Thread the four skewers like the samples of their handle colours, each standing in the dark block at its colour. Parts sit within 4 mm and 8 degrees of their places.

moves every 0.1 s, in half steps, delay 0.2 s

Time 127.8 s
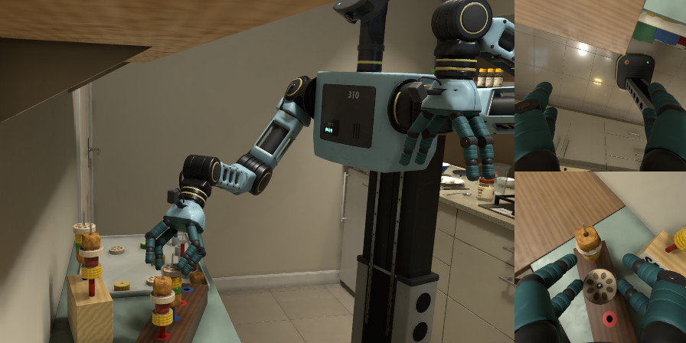C510 R459599493478577440406500534054t519465631i519535631m481530630r481470630e498571597 L575536448500600500450500587112t519566631i519434631m481434631r481566631e642512468

R509490521m500504501r500497501e496504517
R517480542m500505501r500496501e496510537
R527468573500502500500
R534466601498504500500
R532484619496512500500r500498500
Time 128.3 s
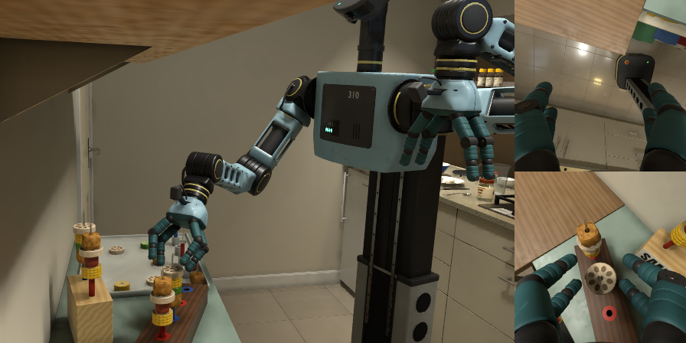C510 R461597499478576440406500535054t519465631i519535631m481534631r481466631e498573602 L575536448500600500450500587112t519566631i519434631m481434631r481566631e642512468

R527512628494522503500
R521536628494528503500
R517550627492532503500
R515554627493534505500
R515556627493536505500e578500620
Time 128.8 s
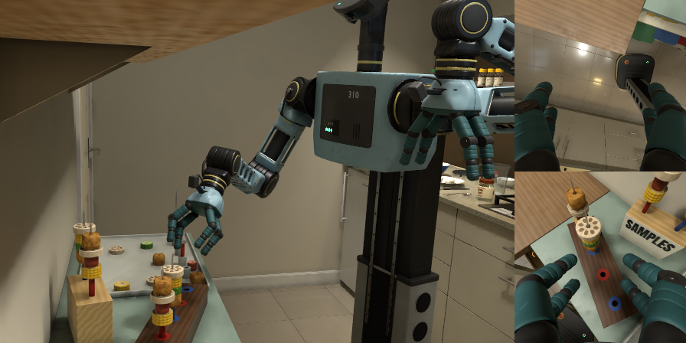C510 R466599524468574440412500548055t519465631i519535631m481535631r481465631e508580626 L575536448500600500450500587112t519566631i519434631m481434631r481566631e642512468

R513554629493536507500
R511552632495536507500
R507546632493536507500
R503542633493536509500
R500538635495538509500
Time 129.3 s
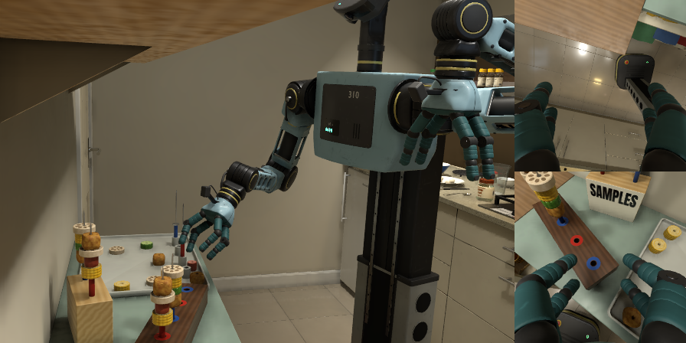C510 R467609550451569447427501568055t519465631i519535631m481535631r481464631e525578650 L575536448500600500450500587112t519566631i519434631m481434631r481566631e642512468

R496534635495540511500e598458561
R492530636495540511500
R488526636495540511500
R484524637495540511500
R484522637497540510500e599470501
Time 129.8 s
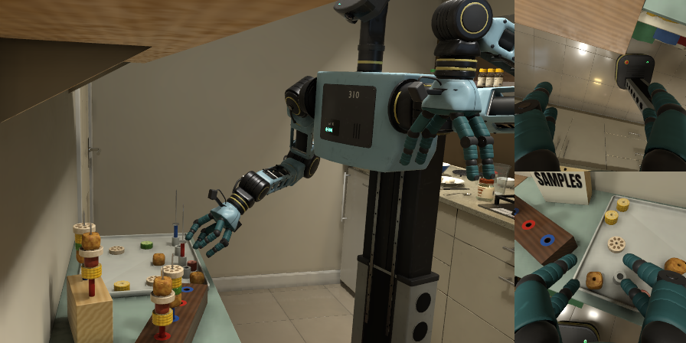C510 R465616578434563459448501585055t519465631i519535631m481535631r481464631e544569663 L575536448500600500450500587112t519566631i519434631m481434631r481566631e642512468

R486520622499536510500e585476490
R490516600499530510500e569484484
R492512567499522506500
R496506537500512504500
hold
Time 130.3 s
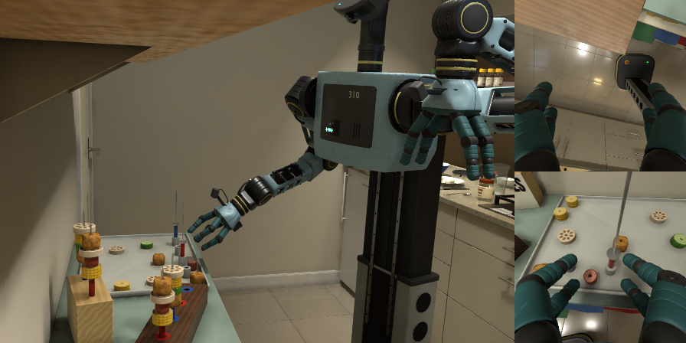C510 R462620601423558474468501595055t519465631i519535631m481535631r481464631e559564663 L575536449500600500450500587112t519566631i519434631m481434631r481566631e642512468

hold
hold
hold
hold
hold
R498502498
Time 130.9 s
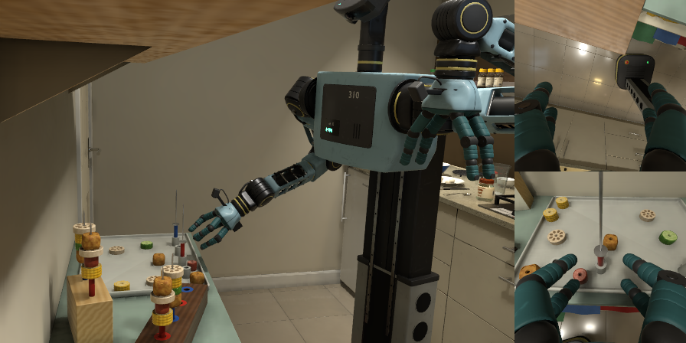C510 R462620603422557476471500596055t519465631i519535631m481535631r481464631e561564662 L575536448500600500450500587112t519566631i519434631m481434631r481566631e642512468

hold
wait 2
R482506498t500504500i500496500m500496500r500504500
R463510494t500505500i500495500m500495500r500505500
R448512490t500505500m500495500r500505500
R442510489t500505500i500495500m500495500r500505500
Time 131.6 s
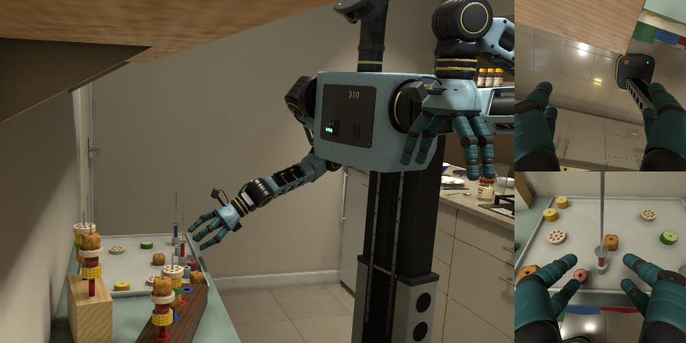C510 R460621602422557476471500596050t519467631i519533631m481533631r481467631e558566661 L575536448500600500450500587112t519566631i519434631m481434631r481566631e642512468

R448506488t500501500i500498500m500498500r500502500
R459502491t500508498i500488497m500487497r500513497
R477500495t500502500i500497500m500497500r500503500e474508499
Rt500509498i500488497m500488497r500513497e486502502
Rt500498501i500503501m500503501r500497501
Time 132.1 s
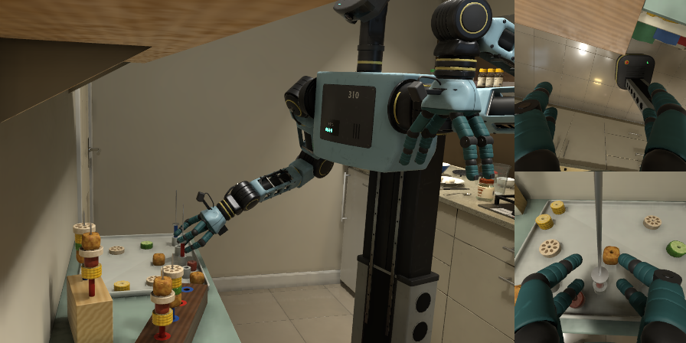C510 R450622599422557476471500596034t519475630i519524630m481524630r481476630e549570660 L575536448500600500450500587112t519566631i519434631m481434631r481566631e642512468

hold
R500500502
hold
Rt500512500i500489500m500489500r500512500
Rr500512500
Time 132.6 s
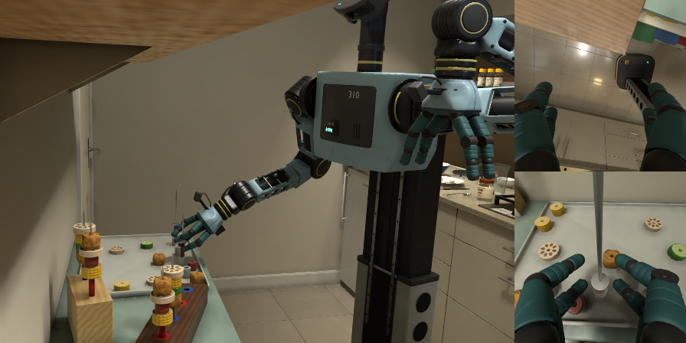C510 R449622599422557476471500596037t519473631i519526631m481526631r481474631e548570660 L575536448500600500450500587112t519566631i519434631m481434631r481566631e642512468

Rt500513500i500489500m500488500r500512500
Ri500490500m500495500r500505500
Rt500505500i500496500m500495500r500505500
Ri500496500m500496500r500504500
Rt500504498i500496498m500495498r500506498
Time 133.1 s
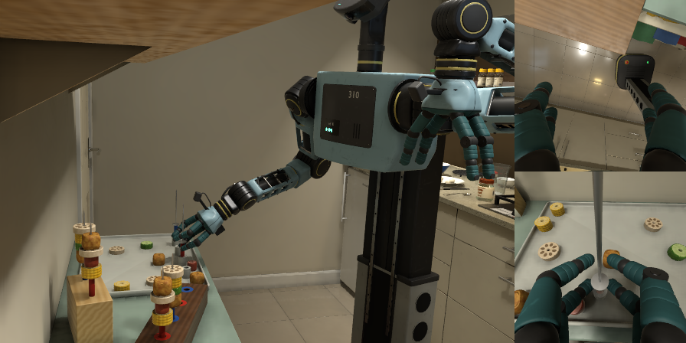C510 R449622599422557476471500596011t519487631i519513631m481514631r481486631e548570660 L575536448500600500450500587112t519566631i519434631m481434631r481566631e642512468

Rt500509496i500488495m500487494r500514494
R500488502t500513493i500481490m500479489r500521489
R500464502i500484492m500481490r500520490
R501440490t500508496i500488493m500482491e490488517
R502424470i500487493m500481491r500520490e483498508
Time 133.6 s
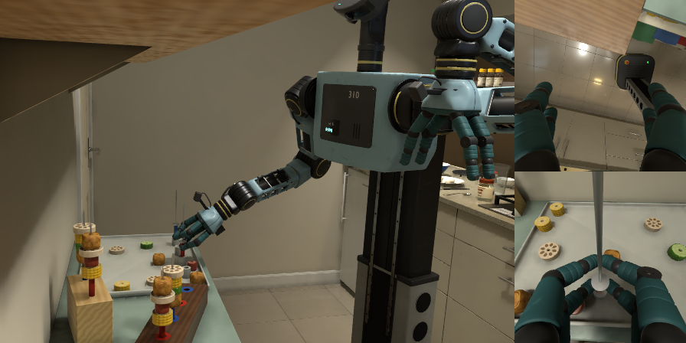C510 R450621599422558476471500596000t519494628i519506628m481511630r481489631e548570661 L575536448500600500450500587112t519566631i519434631m481434631r481566631e642512468

R507432439500498500500t500509496i500486493m500480490r500521489e477514491
R510456410500492500500m500479490e470532467
R511476388500484500500e463538456
R514488378498476500500m500480490e454536455
R514492376498470500500t500508496i500487493m500481491r500520490e447532458
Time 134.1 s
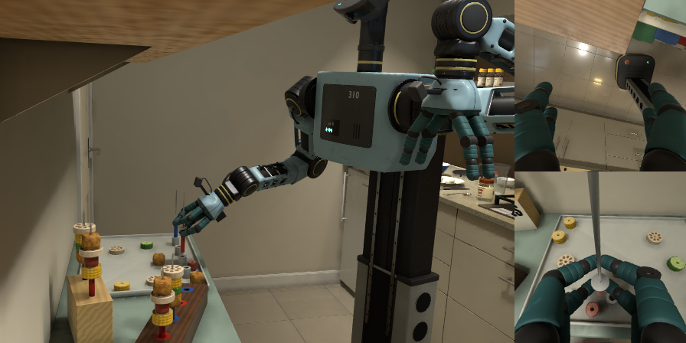C510 R451609588422558475469500595000t519495628i519506628m481511630r481489631e544573658 L575536449500600500450500587112t519566631i519434631m481434631r481566631e642512468

R514494376498466500500t500507496i500488493m500482491r500519490e441526461
R514494378498462500500t500507497i500488494r500519491e437524459
R516494377500460500500i500489494m500483492r500518491e435520457
R516496377500460500500i500488494m500482491r500519490e432518454
R516494375498460498500e429514448
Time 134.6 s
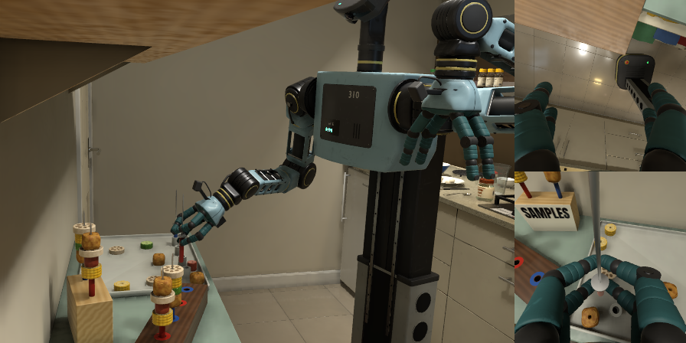C510 R454608562429557458449500586000t519494629i519506628m481511630r481489631e532579648 L575536448500600500450500587112t519566631i519434631m481434631r481566631e642512468

R516494375498460498500i500489495m500483492r500518491e429510444
R514492376498460498500e431506440
R514494378500460500500t500506497i500490495r500517492e430502436
R514494378500460500500m500484493e431498429
R513494388500464498500i500491495m500485493r500516492e436494433
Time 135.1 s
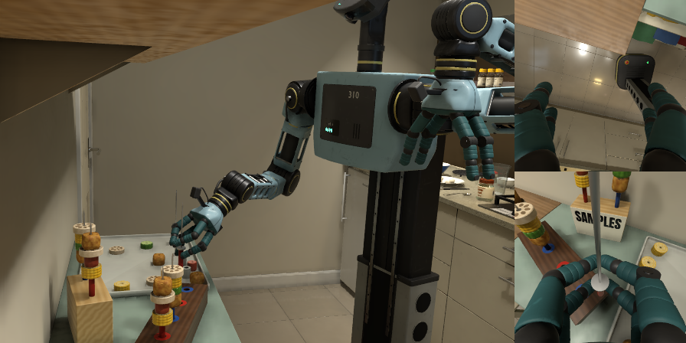C510 R457607535443557441428500569000t519494629i519506628m481511630r481489631e518582636 L575536448500600500450500587112t519566631i519434631m481434631r481566631e642512468

R511492406498468498500
R509494437498478498500
R506496467
R503498490498494500500m500484493
Ri500490495r500517492
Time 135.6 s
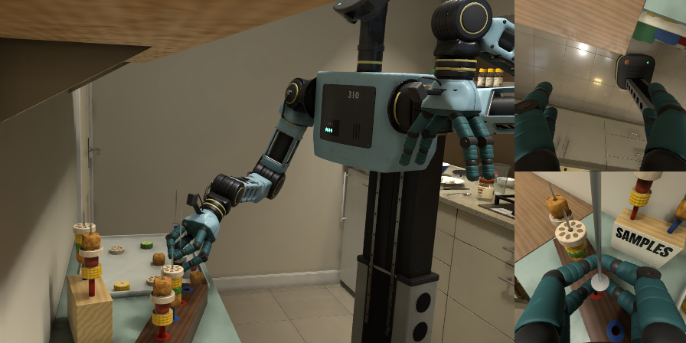C510 R460606514458558430415500552000t519494629i519506628m481511630r481489631e509581624 L575536448500600500450500587112t519566631i519434631m481434631r481566631e642512468

hold
hold
hold
hold
R502498504
hold
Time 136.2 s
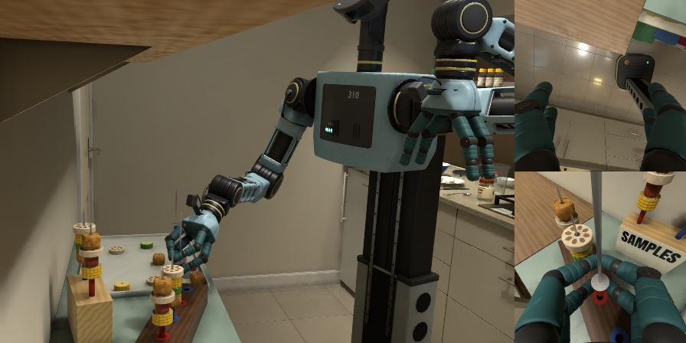C510 R460606513459557429414500550000t519494629i519506628m481511630r481489631e509581624 L575536448500600500450500587112t519566631i519434631m481434631r481566631e642512468

hold
hold
R502500504
R502502504
hold
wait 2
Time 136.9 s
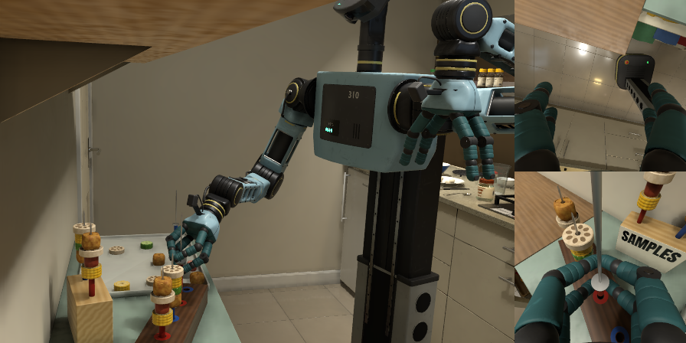C510 R460606513459557429414500550000t519494629i519506628m481511630r481489631e509581625 L575536448500600500450500587112t519566631i519434631m481434631r481566631e642512468

R502512502
R502522502
R502528502
R500526502
R500526504
R500524504
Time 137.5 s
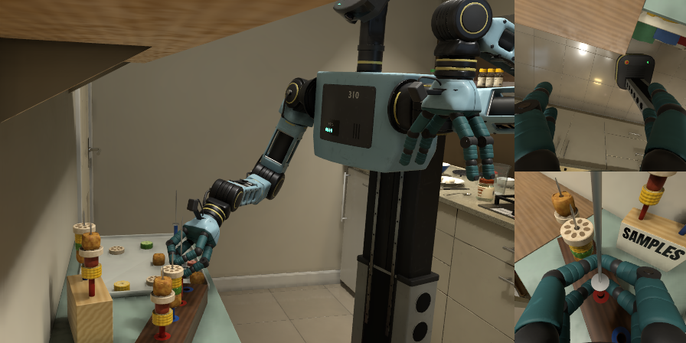C510 R461610513459557429414500550000t519494629i519506628m481511630r481489631e510581624 L575536448500600500450500587112t519566631i519434631m481434631r481566631e642512468

hold
R502508502
hold
hold
hold
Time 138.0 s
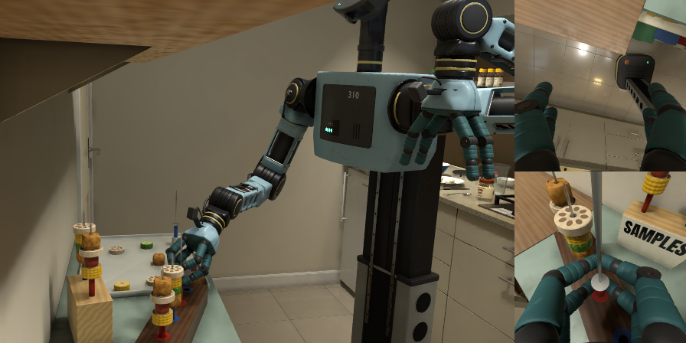C510 R461613513459557429414500550000t519494629i519506628m481511630r481489631e511582624 L575536448500600500450500587112t519566631i519434631m481434631r481566631e642512468

R500518504
R498536504
R500548502
R500546502
R500532502
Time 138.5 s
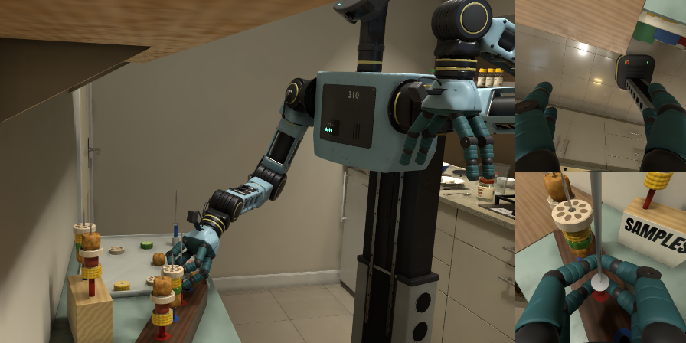C510 R460618513459557429414500550000t519494629i519506628m481511630r481489631e512582623 L575536448500600500450500587112t519566631i519434631m481434631r481566631e642512468

R500516504
hold
hold
hold
hold
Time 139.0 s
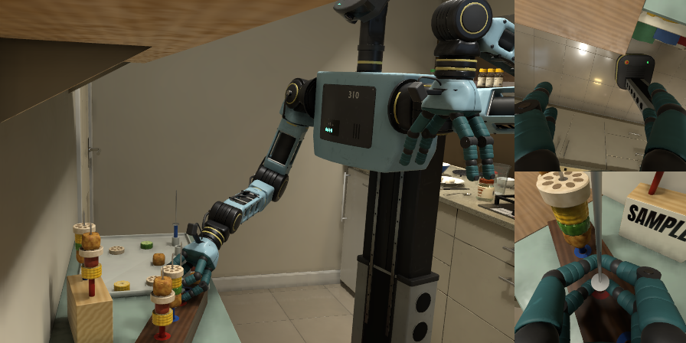C510 R460622513459557429414500550000t519494629i519506628m481511630r481489631e513582623 L575536448500600500450500587112t519566631i519434631m481434631r481566631e642512468

Rt500503498i500494497m500488494r500513494
Rt500491501i500507501m500501499r500500498
Rt500478503i500522503m500516501r500484501
Rt500477503i500527503m500521501r500479501
Rt500480501i500522502m500521501r500479501
Rm500512500r500488500
hold
Rm500501500
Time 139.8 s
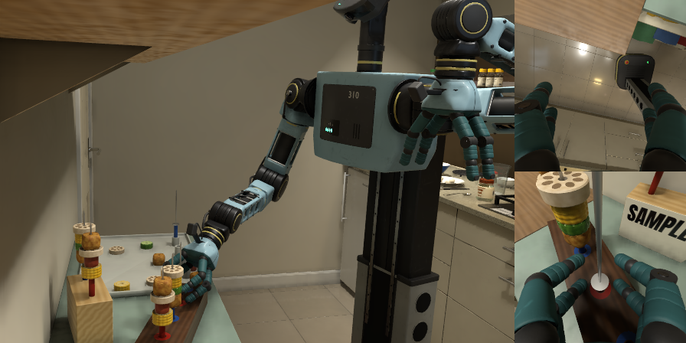C510 R460622513459557429414500550044t519470631i519530631m481530631r481470631e513582623 L575536448500600500450500587112t519566631i519434631m481434631r481566631e642512468

R508496513e498498514
R520492534
R515484561502502498500
R494474583505506495500
R458470589509510495500
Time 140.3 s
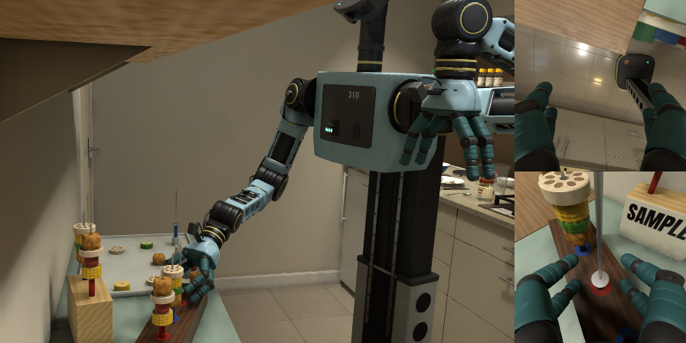C510 R462621516459557429414500550050t519467631i519533631m481533631r481467631e513582628 L575536448500600500450500587112t519566631i519434631m481434631r481566631e642512468

R423476581511514493500
R395486569513516492500e444470521
R380496558513516490500
R373504553511514491500
R373508549511514491500
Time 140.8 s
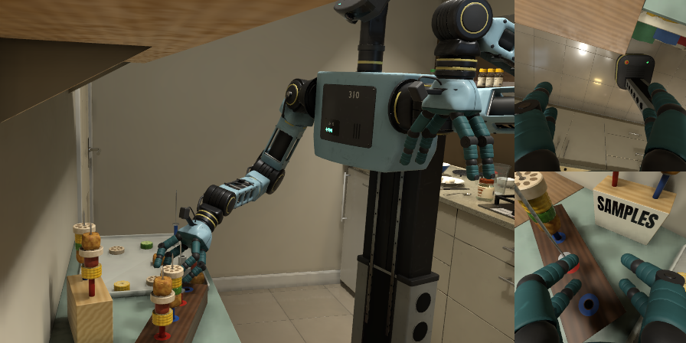C510 R450617532456564437418500557050t519467631i519533631m481533631r481467631e506577636 L575536448500600500450500587112t519566631i519434631m481434631r481566631e642512468

R373510547511514493500
R373512547511514493500
R372512545509514493500
R372514545509514491500
R384512540509514493500
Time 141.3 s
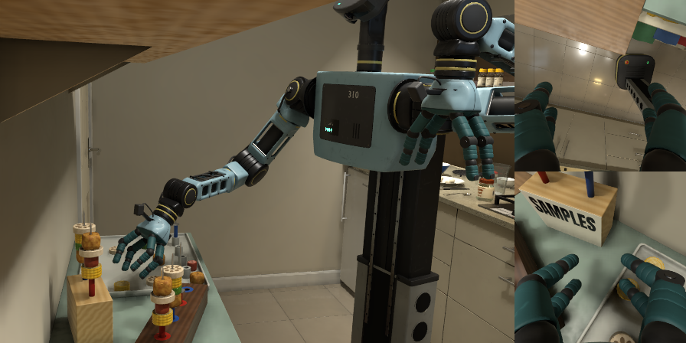C510 R423620542455571447424500565050t519467631i519533631m481533631r481467631e493571630 L575536448500600500450500587112t519566631i519434631m481434631r481566631e642512468

R403510535507512493500
R434506524505508495500
R466502516
hold
R498500504
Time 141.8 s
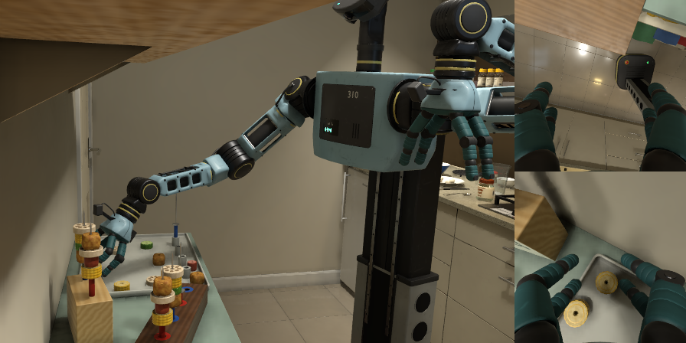C510 R401623548455576454429501571050t519467631i519533631m481533631r481467631e485565620 L574536448500600500450500587112t519566631i519434631m481434631r481566631e642512468

hold
hold
R502524502
R504548502
R504562502
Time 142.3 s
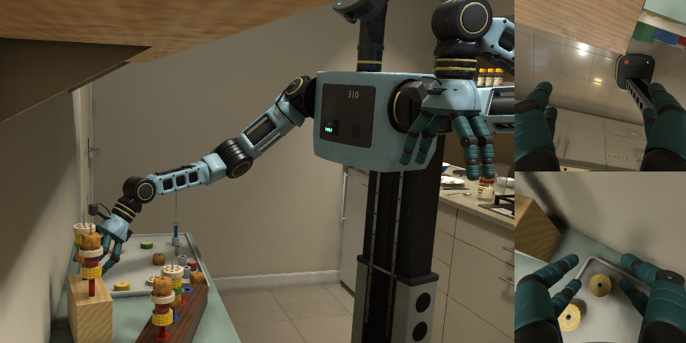C510 R401623549455577454430501571050t519467631i519533631m481533631r481467631e485564619 L575536448500600500450500587112t519566631i519434631m481434631r481566631e642512468

R504556502
R502538502
hold
hold
hold
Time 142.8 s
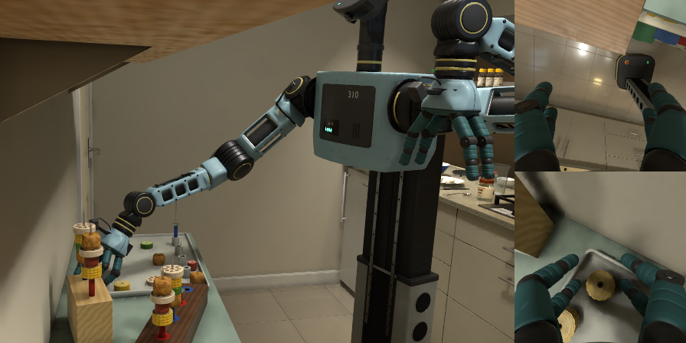C510 R401633548455577454429501571050t519467631i519533631m481533631r481467631e486565614 L575536448500600500450500587112t519566631i519434631m481434631r481566631e642512468

hold
Rt500510500i500495500m500495500r500510500
hold
Rt500505500i500495500m500495500r500505500
Rt500504500i500495500m500495500r500505500
Rt500502500i500495500m500495500
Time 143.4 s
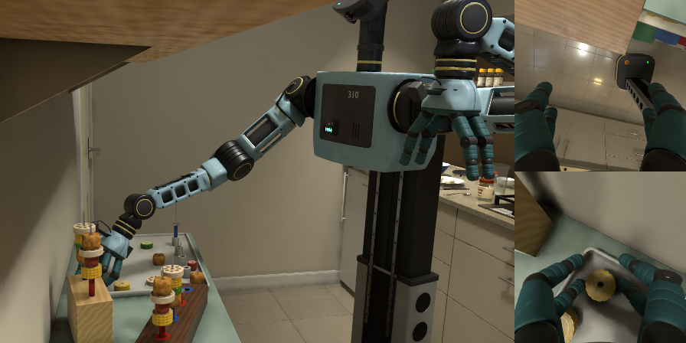C510 R401634549455577455430500571038t519475631i519529631m481529631r481474631e486565614 L575536448500600500450500587112t519566631i519434631m481434631r481566631e642512468

Rt500501500i500499500m500499500r500502500
Rt500506499i500491498m500490498r500510497
Rt500511496i500482494m500481494r500520493
R502486502t500514495i500477492m500476492r500524491
R504464502t500496501i500503501m500497500r500500501
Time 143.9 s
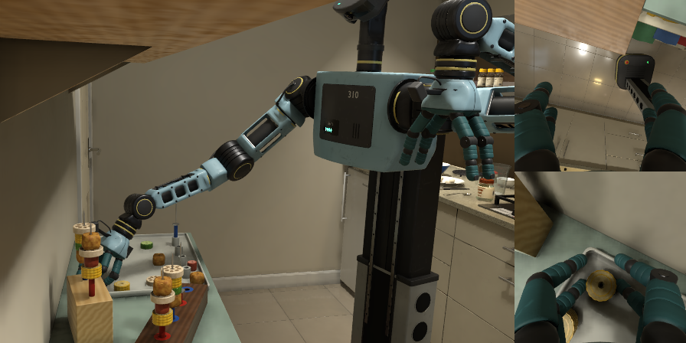C510 R401634549455577455430500571023t519481630i519520630m481525631r481477631e486565614 L575536448500600500450500587112t519566631i519434631m481434631r481566631e642512468

R518440496500496500500i500511504m500497500r500499501e499500546
R543424485500488500500
R569420474500480500500m500495499
R589424465500474500500
R598428460500472500500r500503499
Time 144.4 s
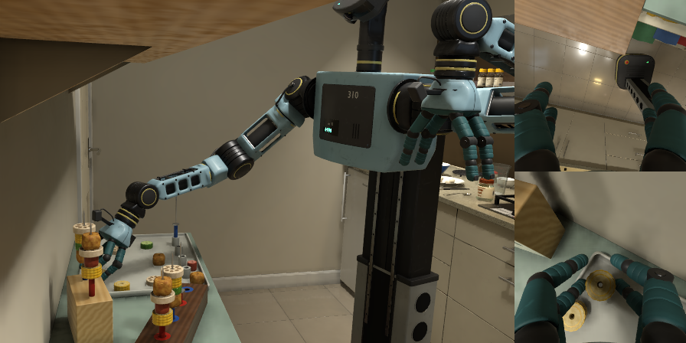C510 R406623546456577453426500568028t519477631i519522631m481525631r481475632e486566623 L575536448500600500450500587112t519566631i519434631m481434631r481566631e642512468

R600432458500470498500m500495499
R600432458500470498500
R600434460500470498500r500505498
R602432458498470498500m500495499
R602434460498470498500e495492513
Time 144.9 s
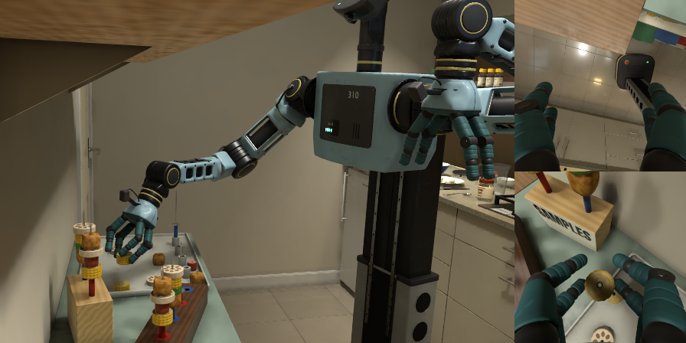C510 R426608538466577445414499552030t519477631i519523631m481524631r481474632e488567631 L575536448500600500450500587112t519566631i519434631m481434631r481566631e642512468

R600432460500470498500m500494499r500506499
R600432460500470498500
R600432460500470498500r500507499
R600432458500470498500
R592438463500472500500
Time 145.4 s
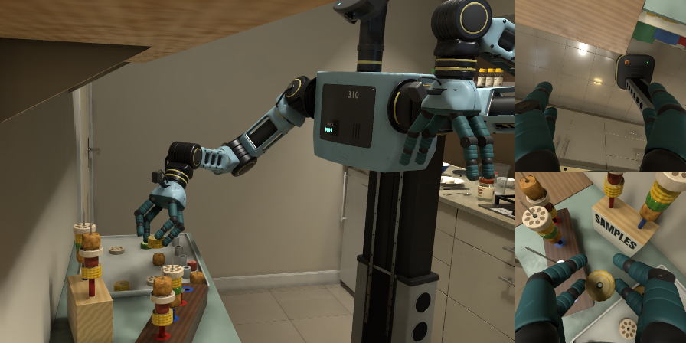C510 R447594529478577440406500533030t519477631i519523631m481524631r481475631e488565633 L575536448500600500450500587112t519566631i519434631m481434631r481566631e642512468

R579448469500476500500m500493499r500507499
R556462479498482498500r500508499
hold
R514490498m500492498r500508498
R504496502500498500500
